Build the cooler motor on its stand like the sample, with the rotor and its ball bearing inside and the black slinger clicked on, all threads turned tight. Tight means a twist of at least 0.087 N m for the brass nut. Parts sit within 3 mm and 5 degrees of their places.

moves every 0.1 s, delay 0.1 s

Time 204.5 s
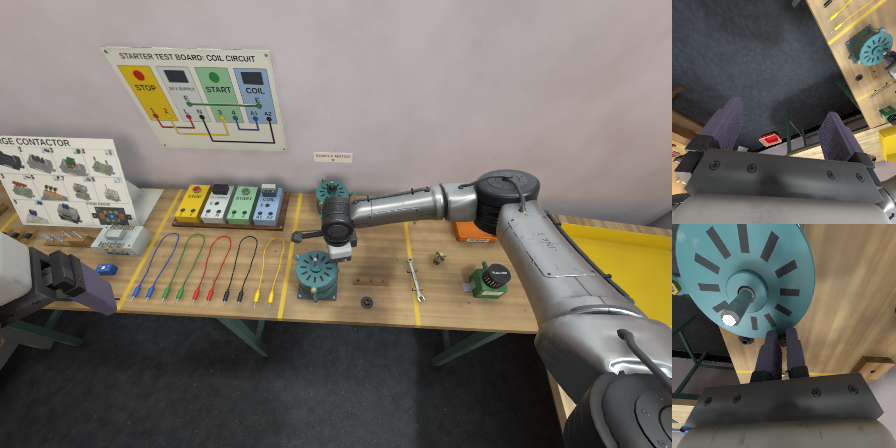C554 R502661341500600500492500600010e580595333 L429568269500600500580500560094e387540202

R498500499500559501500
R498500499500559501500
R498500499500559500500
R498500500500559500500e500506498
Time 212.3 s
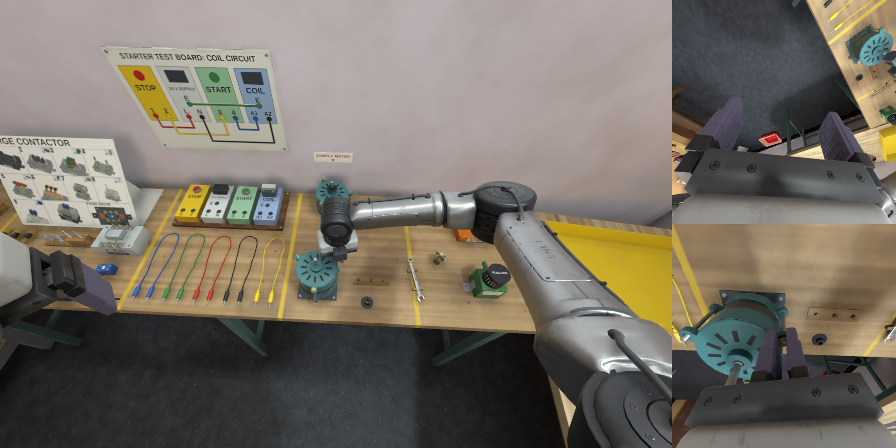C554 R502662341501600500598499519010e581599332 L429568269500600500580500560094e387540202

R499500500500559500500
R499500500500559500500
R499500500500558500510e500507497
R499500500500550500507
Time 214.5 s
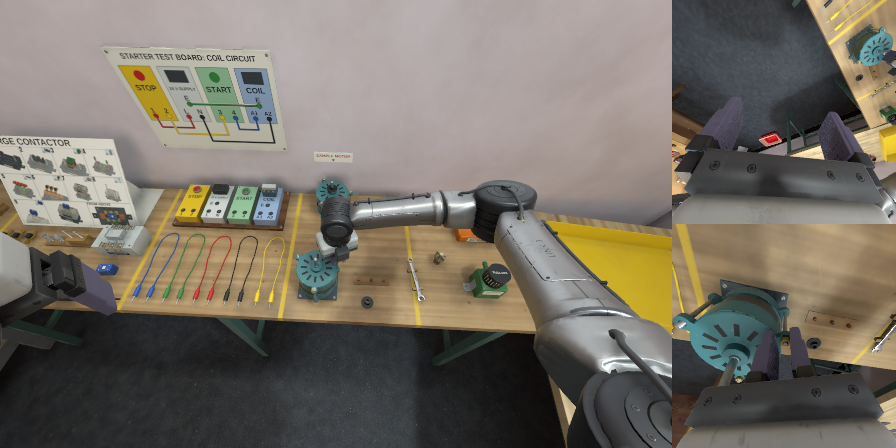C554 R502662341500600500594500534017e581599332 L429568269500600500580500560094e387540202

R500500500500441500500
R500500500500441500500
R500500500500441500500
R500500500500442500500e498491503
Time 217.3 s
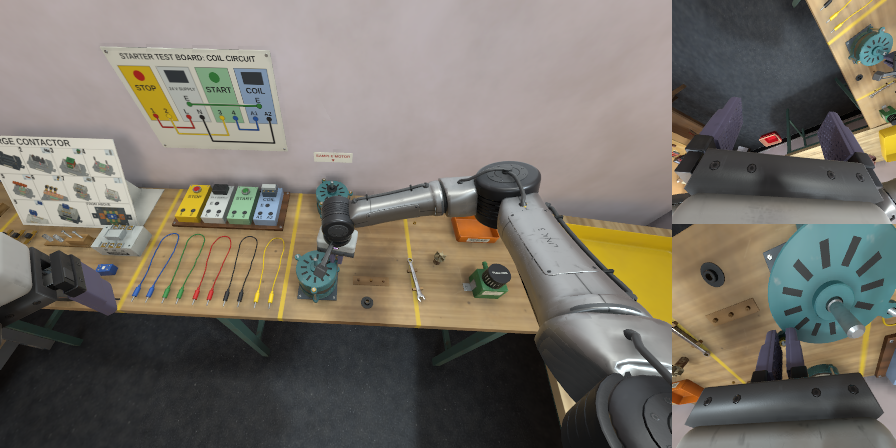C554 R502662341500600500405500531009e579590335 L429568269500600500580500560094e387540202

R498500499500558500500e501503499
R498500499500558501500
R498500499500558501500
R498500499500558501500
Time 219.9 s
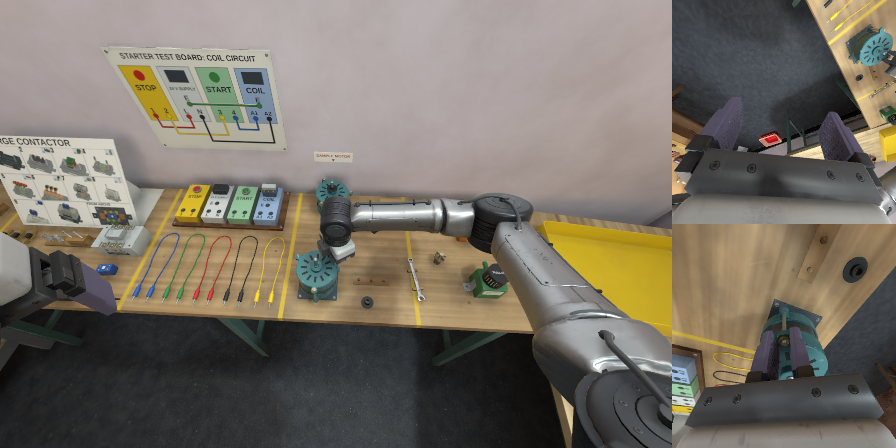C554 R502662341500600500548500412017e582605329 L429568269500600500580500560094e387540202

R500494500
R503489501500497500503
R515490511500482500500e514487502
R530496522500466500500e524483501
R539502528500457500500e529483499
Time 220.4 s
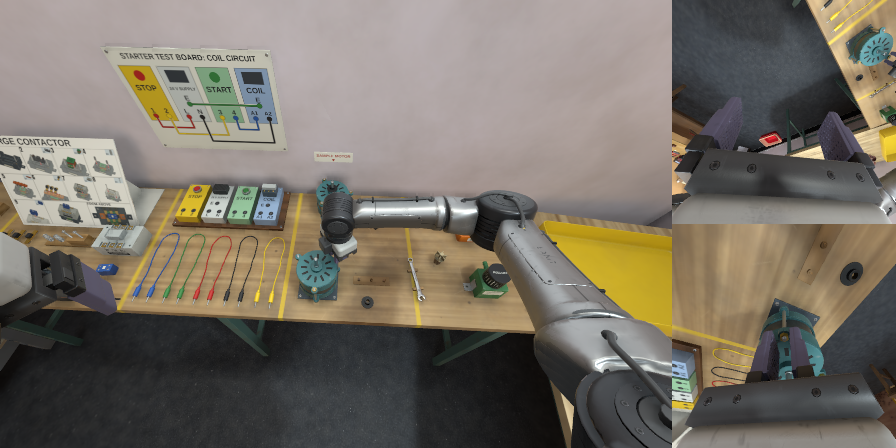C554 R504659342500600500556500417017e584603330 L429568269500600500580500560094e387540202

R540507528500455500500e528486497
R538509527500454500500
R538510528500454500500
R539511528500454500500
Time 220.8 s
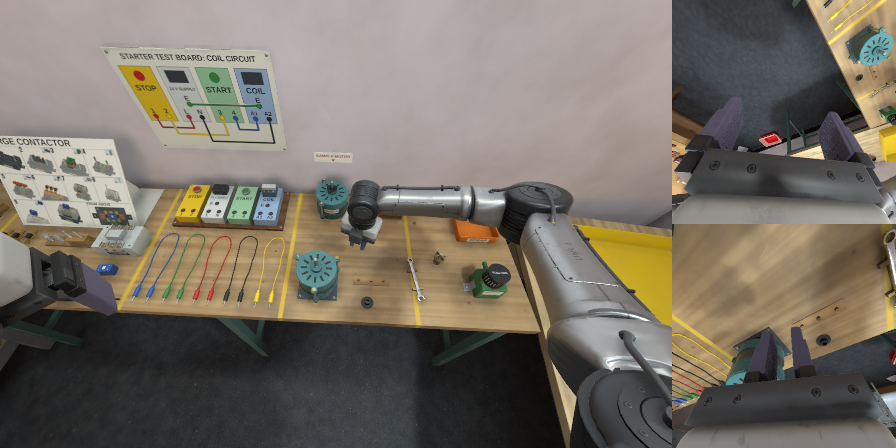C554 R518660352500600500591500458020e595597329 L429568269500600500580500560094e387540202

R540512528500454500500
R539513527500454500500
R539514528500454500500
R539514528500453500500
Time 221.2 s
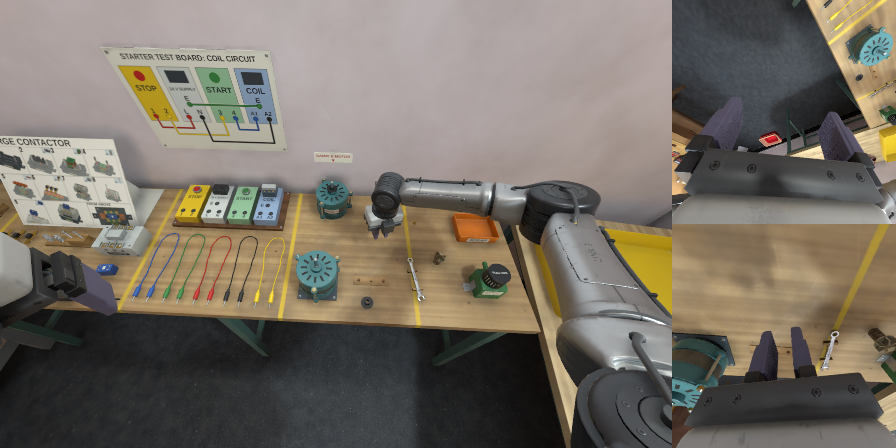C554 R536666365500600500596500530020e603594327 L429568269500600500580500560094e387540202

R539514528501453500500e508496498
R538515528501454500500e505498498
R539515528500454500500e502500499
R538516528500454500500
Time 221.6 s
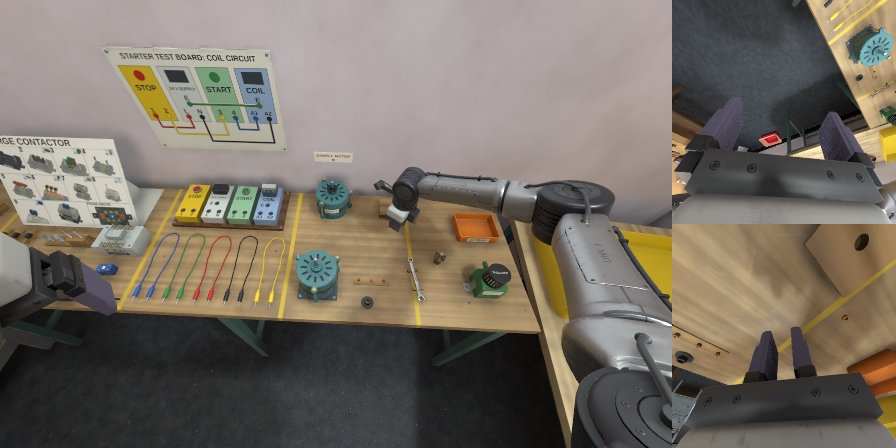C554 R552672377500600500558500582020e607593325 L429568269500600500580500560094e387540202

R537518527501455500500
R532520523501461500500
R526519518500469500500
R514512511500481500500
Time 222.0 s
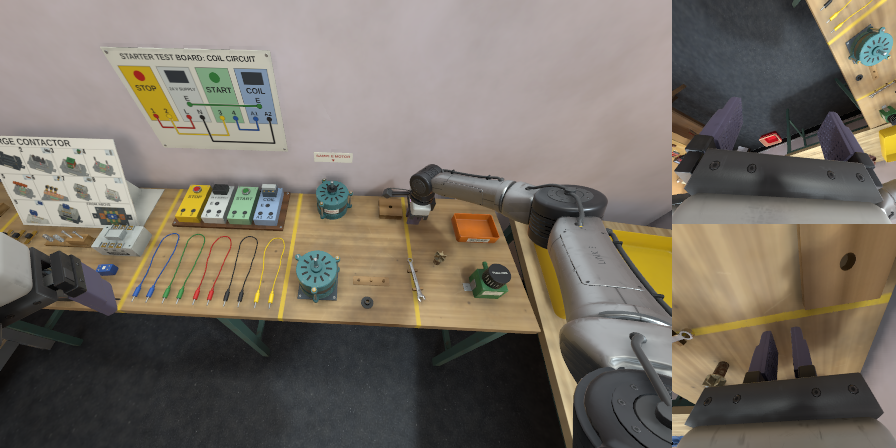C554 R567679387500600500501500600020e605596325 L429568269500600500580500560094e387540202

R505505504
hold
hold
hold
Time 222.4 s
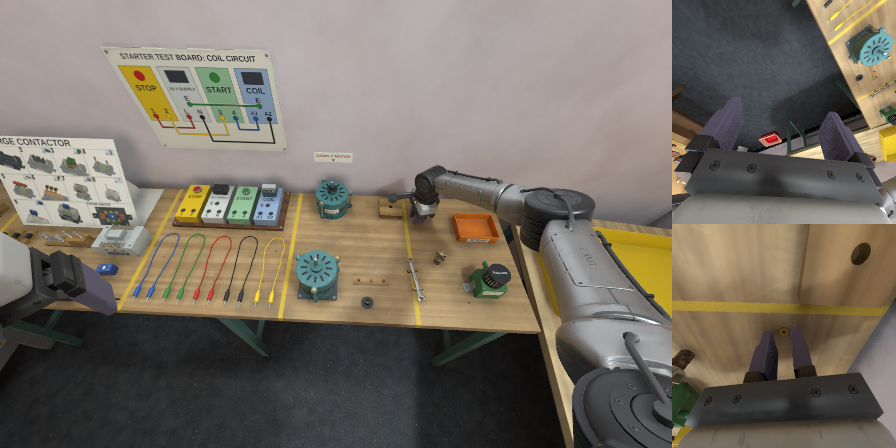C554 R571682390500600500484500599020e603598325 L429568269500600500580500560094e387540202

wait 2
R501507500
R501514500
R500516499
R500513499
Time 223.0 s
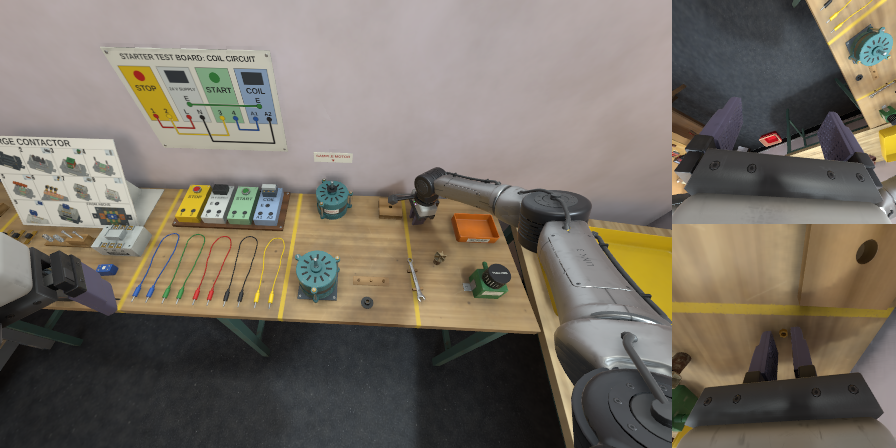C554 R571685390500600500484500599020e602599325 L429568269500600500580500560094e387540202

R501507500
hold
hold
R500500500500500500480
R500500500
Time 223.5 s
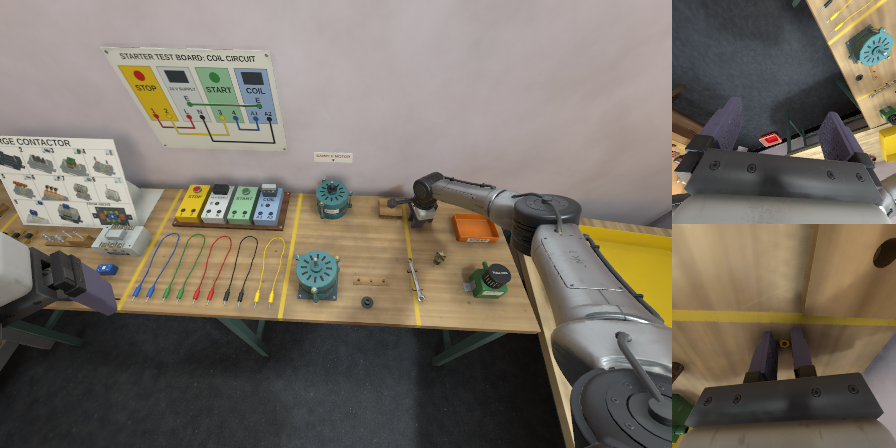C554 R571688390500600500484500599020e600602325 L429568269500600500580500560094e387540202

hold
hold
hold
hold
hold
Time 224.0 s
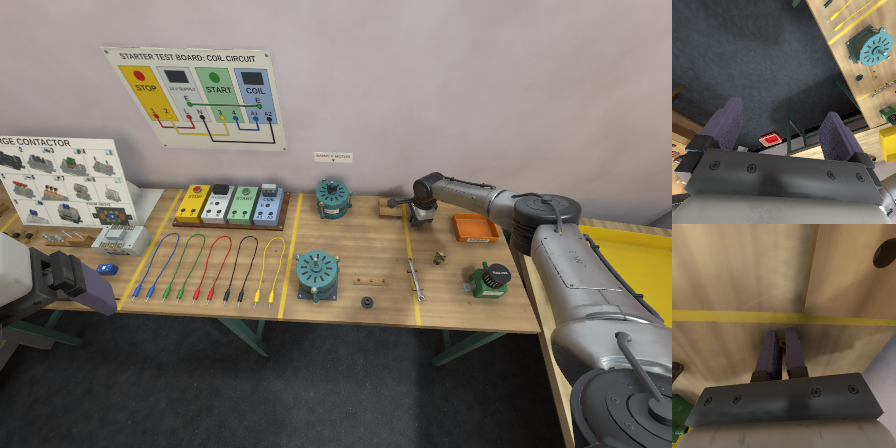C554 R571688390500600500484500599009e600602325 L429568269500600500580500560094e387540202

hold
R500498500
R497495499500498500500
R482486492500487500500
R466478483500474500500
R455475478500465500500e504484504
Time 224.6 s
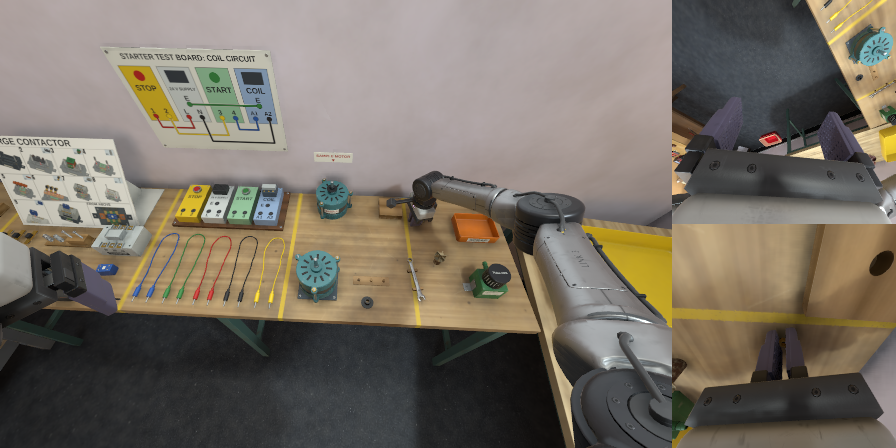C554 R568686389500600500477500597009e601600325 L429568269500600500580500560094e387540202

R453478476500463500500
R451480476500462500500
R451481475500462500500
R451482475499461500500
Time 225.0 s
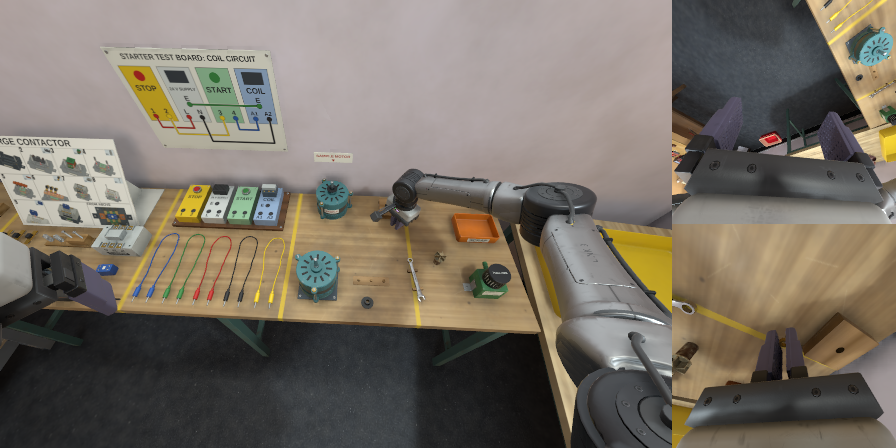C554 R549676379500600501432500574009e602595327 L429568269500600500580500560094e387540202

R451482476499461500500
R451483476500462500500
R450483476500462501500e476497509
R450485475500461500500e473496509
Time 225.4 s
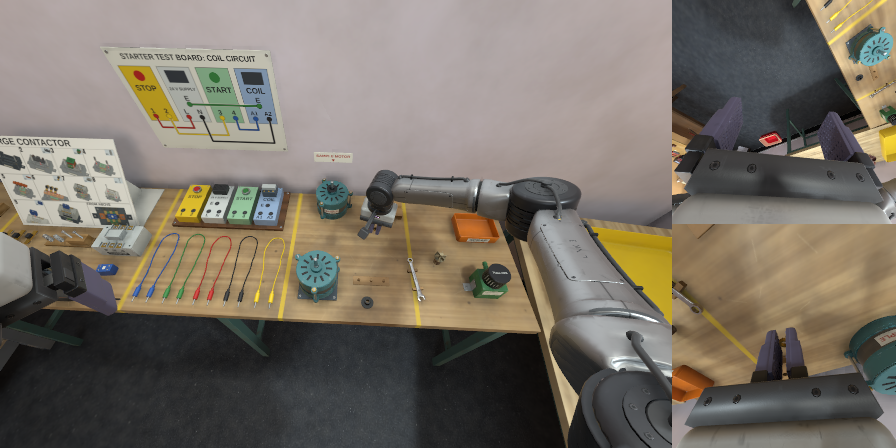C554 R529669369500600500404500527009e595595330 L429568269500600500580500560094e387540202

R450484476500461500500
R450485475499461500500
R450486475499461500500
R450487475500461500500
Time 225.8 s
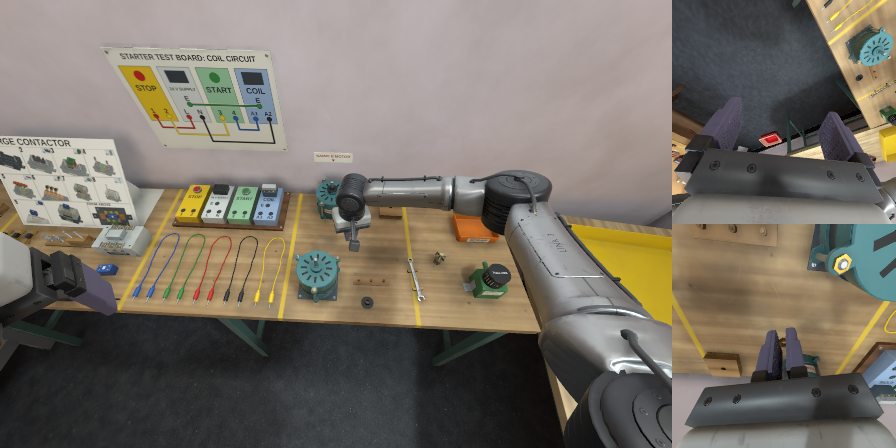C554 R509662359500600500404500472009e583594333 L429568269500600500580500560094e387540202

R449488476500461500500
R450490476500461500500
R452493476500463500500e457496501
R459499479500468500500
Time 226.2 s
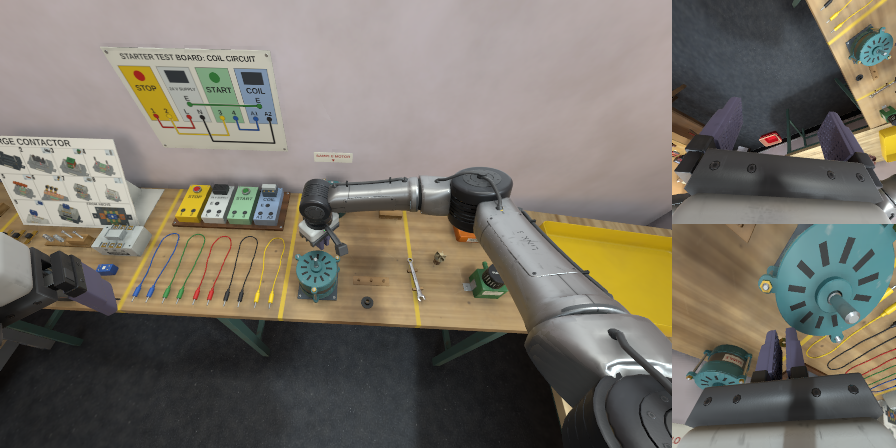C554 R490658350500600500429500430009e566594335 L429568269500600500580500560094e387540202

R468504484500474501500
R482505491500485500500
R494503497500494500500
hold
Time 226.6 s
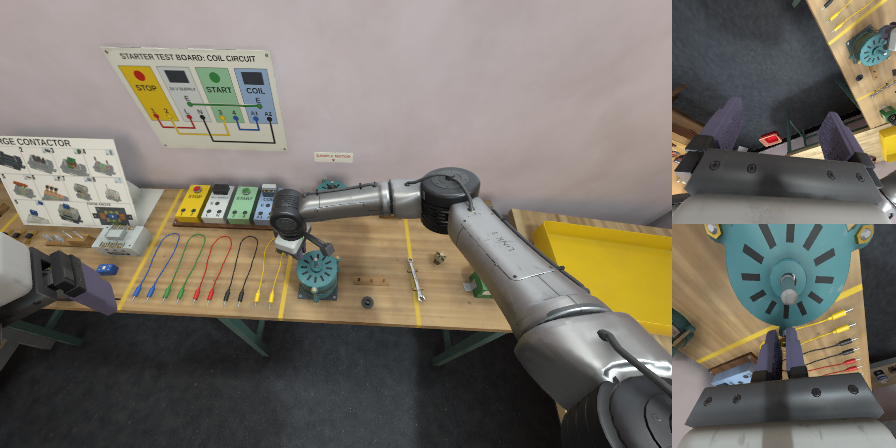C554 R474658342500600500466500406009e553594334 L429568269500600500580500560094e387540202

hold
hold
hold
hold
hold
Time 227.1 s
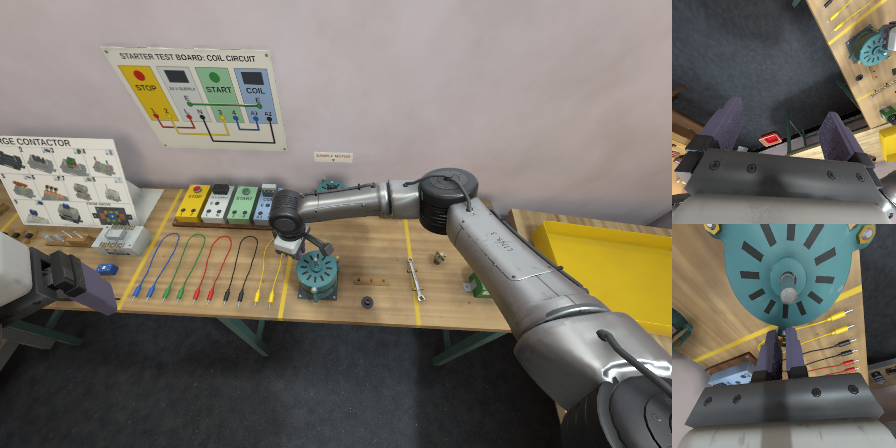C554 R474658342500600500467500406009e553594334 L429568269500600500580500560094e387540202

hold
R500502499
R500505499
R500506500
R500505500
R500504500
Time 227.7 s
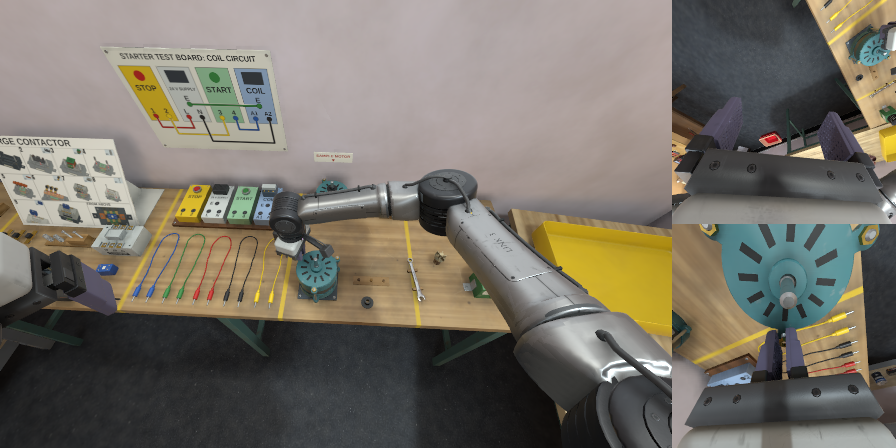C554 R474660342500600500467500406009e553594334 L429568269500600500580500560094e387540202

R500504500
hold
hold
R500501500500522500500
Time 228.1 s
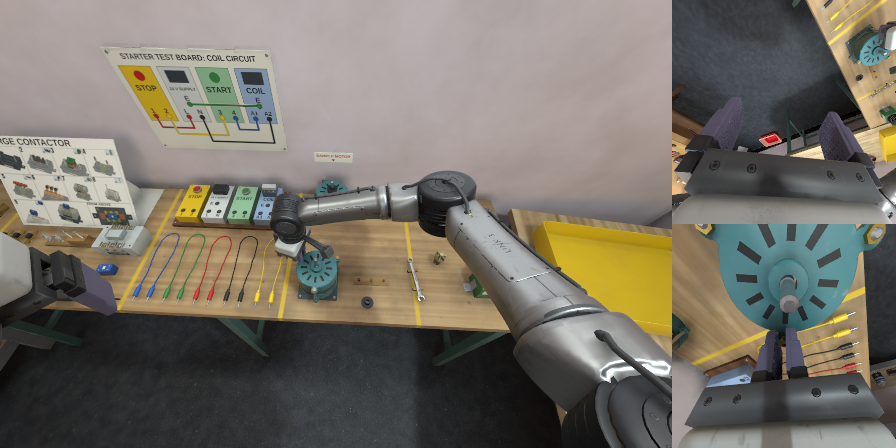C554 R474661342500600500467500406009e553595334 L429568269500600500580500560094e387540202

R500501499500545500500
R500501499500556500500
R500501499500557500500e502506498
R500501499500557500500
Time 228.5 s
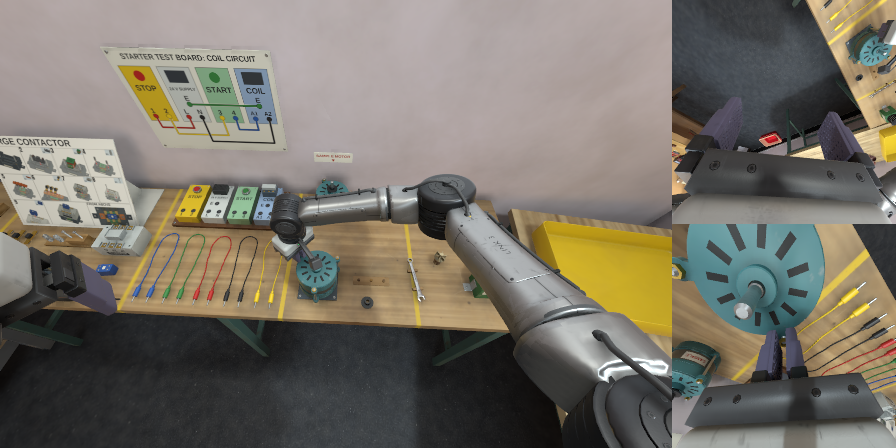C554 R474661342500600500426500433009e553597333 L429568269500600500580500560094e387540202

R499501499500557500500
R499501499500556500500
R499501499500556500500e501506498
R499501499500556500500
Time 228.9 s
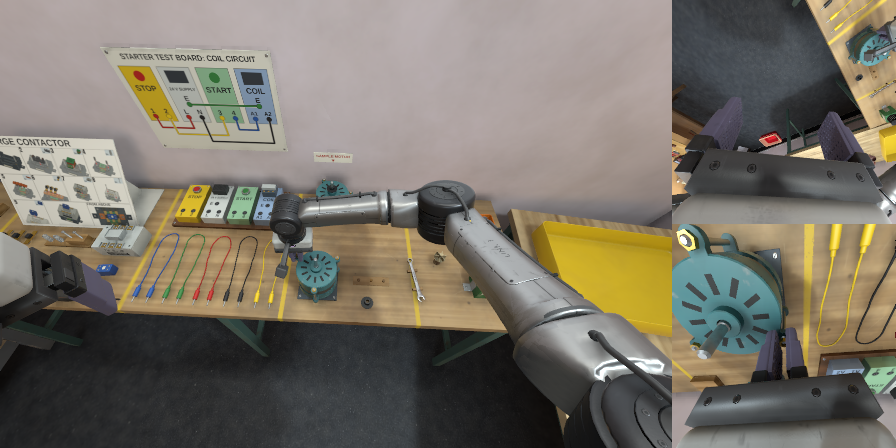C554 R474661342500600500400500497009e554600332 L429568269500600500580500560094e387540202

R499501499500556500500
R499501499500556500500
R499501499500556501500
R499501499500556501500e500507497
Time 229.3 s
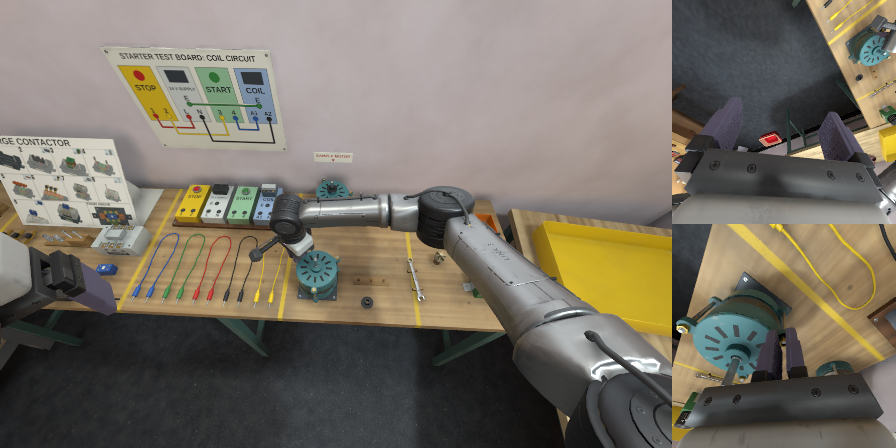C554 R474661342500600500428500569009e554603331 L429568269500600500580500560094e387540202

R498501499500556500500
R498501499500556500500
R498501499500556500500
R498501500500557501500
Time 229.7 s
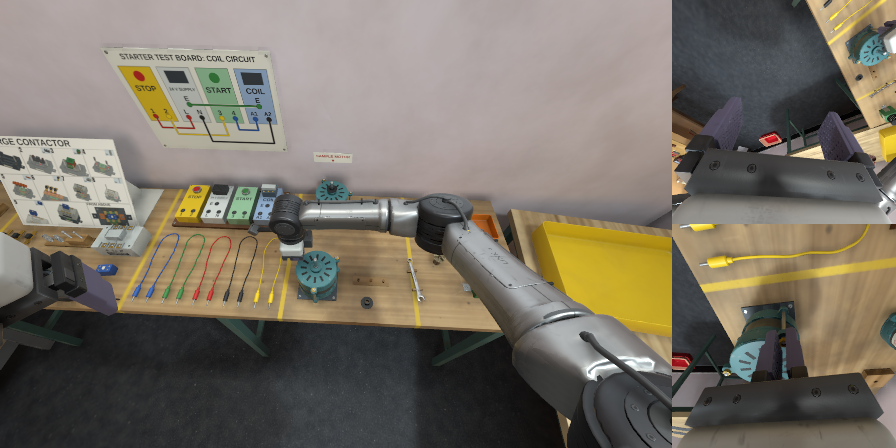C554 R474661342500600501509499600009e554606329 L429569269500600500580500560094e387540202

R498501500500557501500e500509496
R498501500500556501500
R498501500500556501500
R498501500500556500500
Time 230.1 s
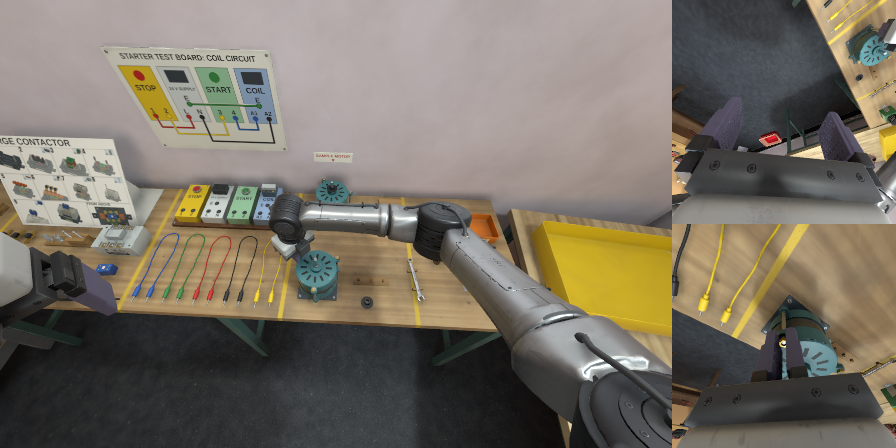C554 R474661342500600500578499563009e554610328 L429568269500600500580500560094e387540202

R499501500500556500500
R499501500500556500500e499510494
R499501500500557501500
R499501500500557500500
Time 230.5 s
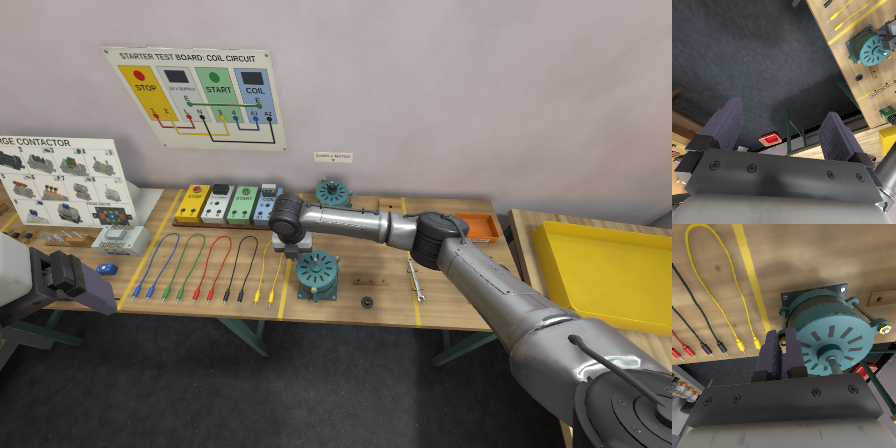C554 R474661342501600500599499489009e554615325 L429568269500600500580500560094e387540202

R499501500500556500500
R499501500500556500500e498511492
R499501500500555500510
R499501500500547500508
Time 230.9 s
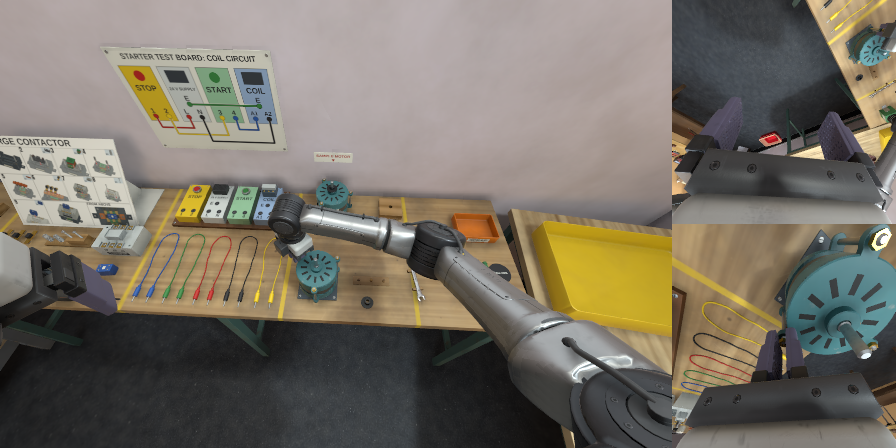C554 R474661342500600500568499427009e553620322 L429568269500600500580500560094e387540202

R499501500500537500500
R500501500500522500500
hold
hold
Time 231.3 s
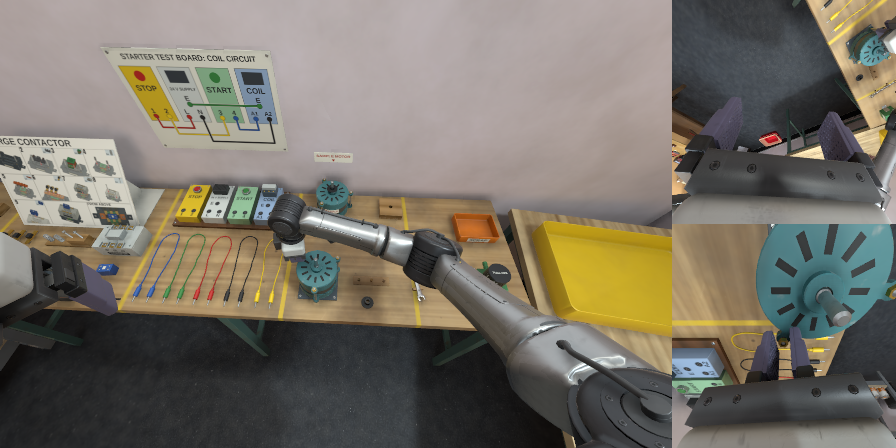C554 R474662342500600499512499401017e552624319 L429568269500600500580500560094e387540202

hold
hold
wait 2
R500499500500477500500
R500498500500454500500e504487510
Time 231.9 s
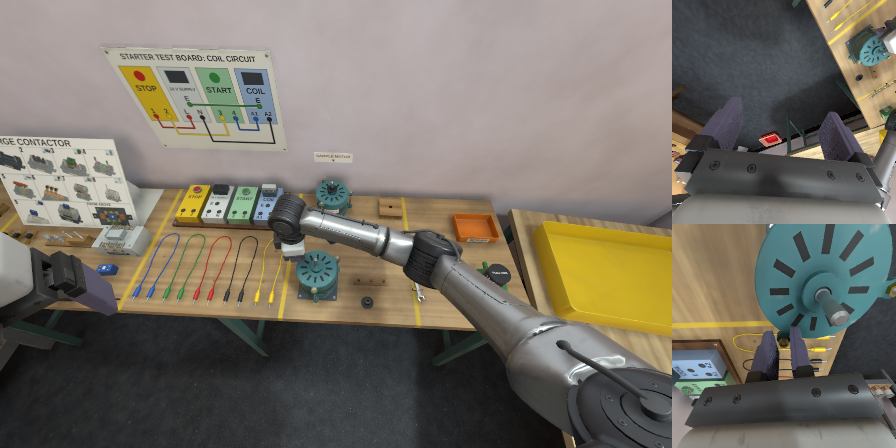C554 R474662342500600499511499401017e552624319 L429568269500600500580500560094e387540202

R500498501500442500500
R501499501500441500500
R500500499500441500500
R500500499500441501500e503486509
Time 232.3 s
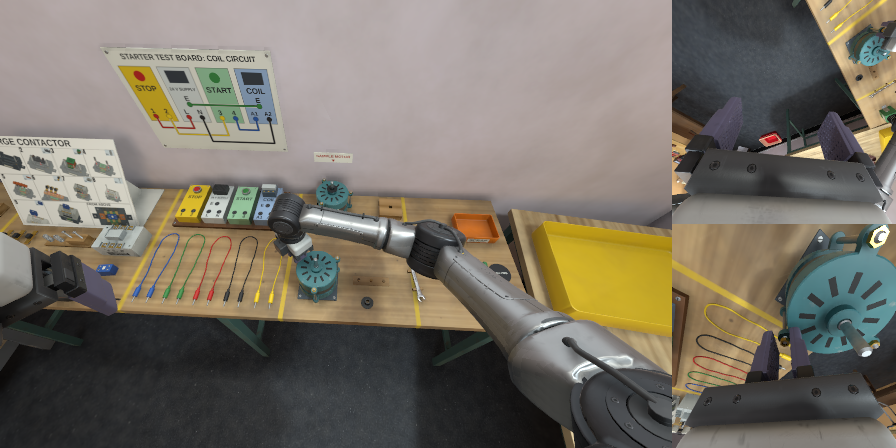C554 R474661342501600500567500425017e553619323 L429568269500600500580500560094e387540202

R500499500500442500500
R500499501500442500500
R500500500500442500500
R500500500500441500500
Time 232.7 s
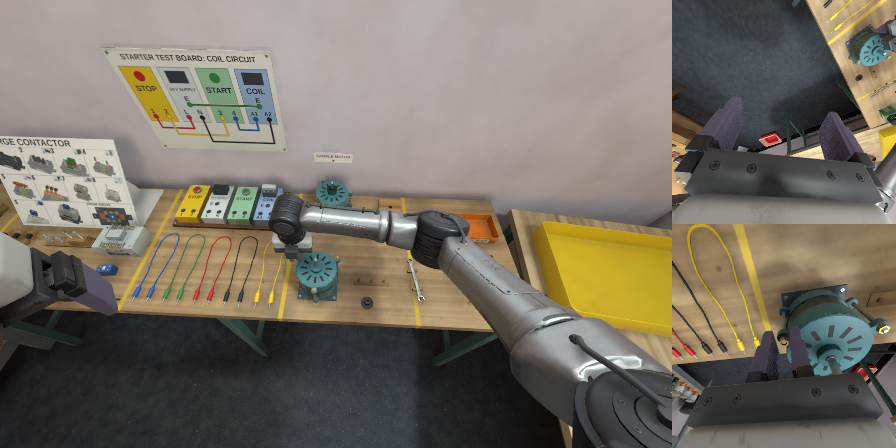C554 R474661342500600501600500509017e554614326 L429568269500600500580500560094e387540202

R500500500500441500500
R500500500500442500500e500487507
R500500500500442500500
R500499500500441500500
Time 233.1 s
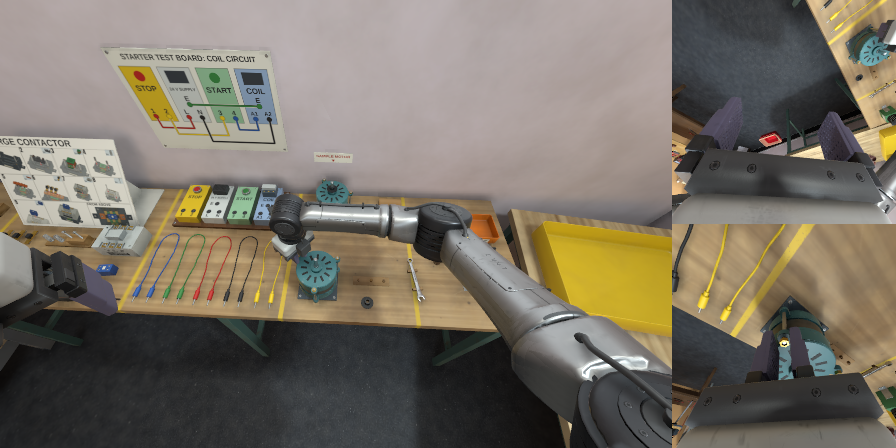C554 R474661342500600501560500580017e555609328 L429568269500600500580500560094e387540202

R500500500500441500500
R500500500500441500500
R500500500500441500500
R500500500500442500500
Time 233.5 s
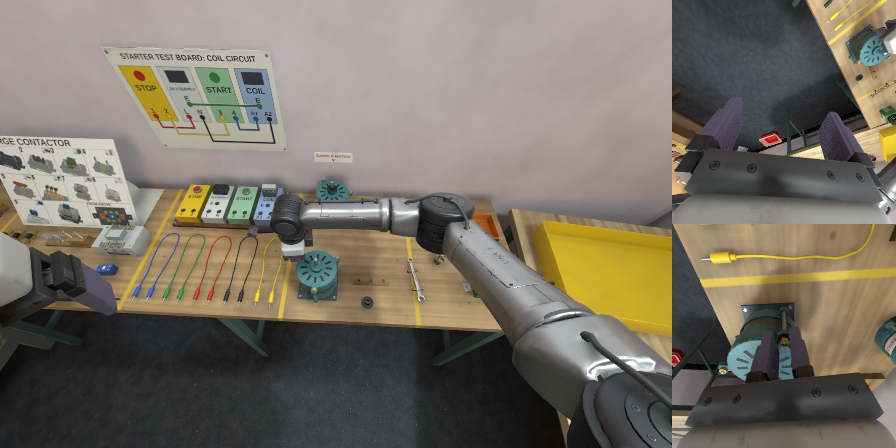C554 R474661342500600500482500598017e555605330 L429568269500600500580500560094e387540202

R500501500500442500500e498489504
R500500500500441500500
R500499501500441500500
R500500500500441500500
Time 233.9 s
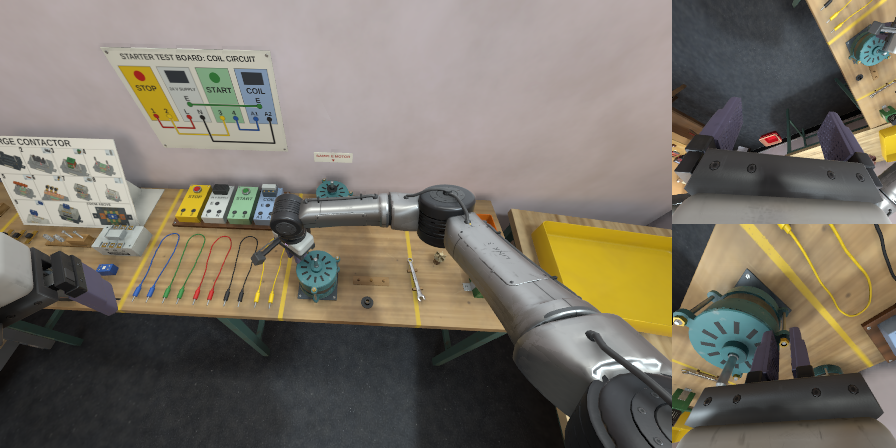C554 R474661342500600500415500553017e554601332 L429569269500600500580500560094e387540202

R500500499500442500500
R500500499500443500483
R500499500500451500500
R500499501500461500500e499494502
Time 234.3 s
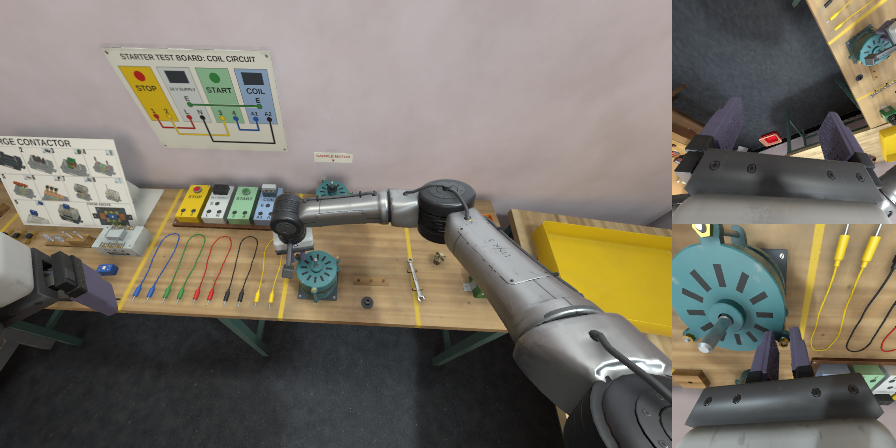C554 R474661342500600500401500483017e554599332 L429569269500600500580500560094e387540202

R500500500500478500500
R500501500500492500500
hold
hold
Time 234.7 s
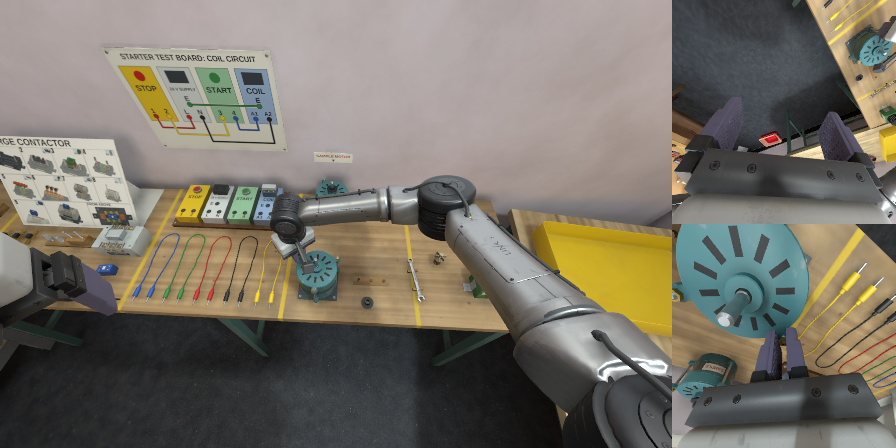C554 R474661342500600500419500441010e553597333 L429568269500600500580500560094e387540202

R500500500500500500500
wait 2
R500500500500523500500
R500500500500546500500
R500501500500558500500e500504499
